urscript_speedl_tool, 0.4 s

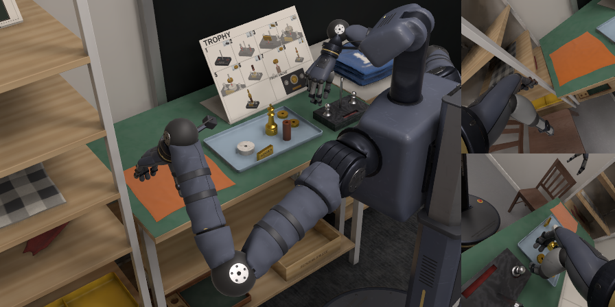R 234 1031 1693, -3 100 -1, -62 -3 -78, 32, tips 15 23 124, 24 71 125, 6 70 125, -10 41 65, -22 40 59. L -213 909 1139, 0 100 0, 71 0 -70, 96, tips 15 12 123, 21 -106 124, 4 -106 125, -13 -107 122, -28 -104 102. Base. Camera 1918, -4 59 81, 100 6 0

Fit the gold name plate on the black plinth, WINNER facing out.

speedl(in_tool([-0.001, 0.005, -0.003, 0.00, 0.00, 0.00]), a=5) # right
rq_move(169) # right
set_thumb([0.000, 0.000, 0.000]) # right
set_index([0.000, 0.000, 0.000]) # right
set_middle([0.000, 0.000, 0.000]) # right
set_ring([0.000, -0.001, 0.003]) # right
set_little([0.000, 0.000, 0.000]) # right
speedl(in_tool([0.000, 0.000, 0.000, 0.00, 0.00, 0.00]), a=5) # left
rq_move(0) # left
set_thumb([0.000, 0.000, 0.000]) # left
set_index([0.000, 0.000, 0.000]) # left
set_middle([0.000, 0.000, 0.000]) # left
set_ring([0.000, 0.000, 0.000]) # left
set_little([0.000, 0.000, 0.000]) # left
set_base([0.000, 0.000, 0.000])
